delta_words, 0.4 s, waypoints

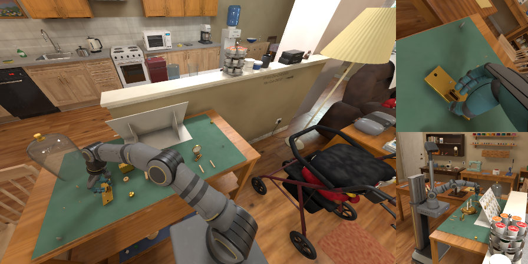R -425 604 275, 22 97 13, -82 26 -52, 22, tips 13 22 105, 20 57 105, 5 57 105. Base. Camera 659, 0 68 73, 100 0 0

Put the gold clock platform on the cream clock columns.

R down 16 tipaway 0 close 11t501507500i500495500m500493500 B500500500
